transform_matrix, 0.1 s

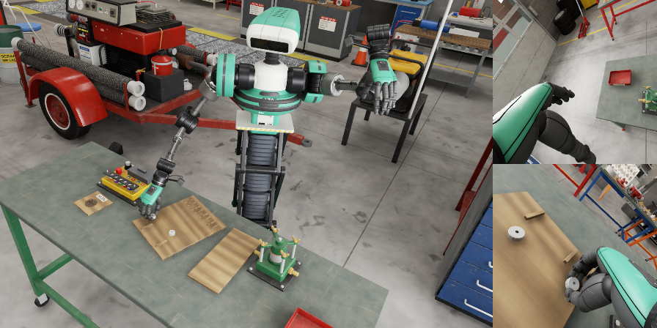R 448 -473 23, 0 0 -100, 84 -55 0, 17, tips 15 32 124, 21 64 125, 4 65 125, -13 59 122, -28 62 109. L 537 288 643, 0 0 -100, -99 -12 0, 96, tips 15 12 123, 21 -106 124, 4 -106 125, -13 -107 122, -28 -104 102. Base. Camera 1637 -149 1103, -83 4 -55, 0 100 7
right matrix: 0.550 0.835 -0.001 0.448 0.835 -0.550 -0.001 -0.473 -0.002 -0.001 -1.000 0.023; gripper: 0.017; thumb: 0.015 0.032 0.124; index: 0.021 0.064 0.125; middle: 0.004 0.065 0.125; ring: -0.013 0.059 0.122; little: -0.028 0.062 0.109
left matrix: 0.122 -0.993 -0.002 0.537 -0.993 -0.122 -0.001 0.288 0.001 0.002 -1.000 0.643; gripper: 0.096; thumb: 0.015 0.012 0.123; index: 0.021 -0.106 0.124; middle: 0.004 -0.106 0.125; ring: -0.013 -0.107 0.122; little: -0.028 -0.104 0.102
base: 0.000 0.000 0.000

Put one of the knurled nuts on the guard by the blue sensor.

right matrix: 0.550 0.835 -0.003 0.448 0.835 -0.550 -0.001 -0.473 -0.002 -0.002 -1.000 0.028; gripper: 0.003; thumb: 0.016 0.038 0.122; index: 0.020 0.059 0.124; middle: 0.004 0.062 0.124
